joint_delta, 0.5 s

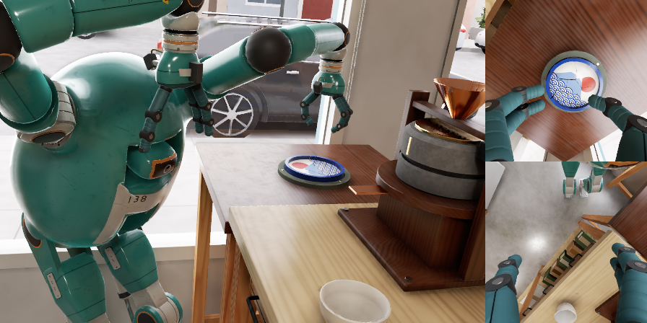R joints 151 75 -79 120 132 -98 -9, 344 -140 246, 0 0 -100, 0 100 0, 126, tips 0 -75 146, 12 74 147, -12 74 147. L joints 147 5 98 120 -116 -91 -93, 363 411 159, 2 0 -100, -100 -2 -2, 59, tips 0 39 137, 12 -37 138, -12 -37 138. Torso joints 380. Base. Camera 889 -730 513, -52 77 -36, 81 59 9

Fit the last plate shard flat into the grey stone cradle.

L513472486557479503471501t500500500i500500500m500499500 B500500500
